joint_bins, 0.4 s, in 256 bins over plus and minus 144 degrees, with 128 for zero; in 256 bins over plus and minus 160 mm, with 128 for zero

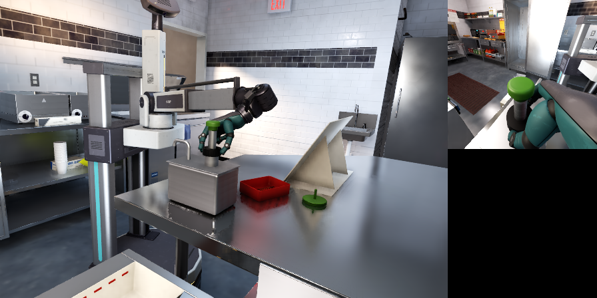R joints 38 96 270 -48 -112 152, 506 -566 1061, -10 -57 -82, -98 18 0, 53, tips 14 13 122, 24 80 123, 6 82 123, -8 29 64, -17 31 56. Torso joints 644. Base. Camera 719 -1346 1241, -22 95 -22, 97 23 6

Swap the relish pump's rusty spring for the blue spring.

128 128 117 127 131 125 171 128 126 128 128 132 128 129 131 128 128 129 136 127 129 134 128 128 128 128
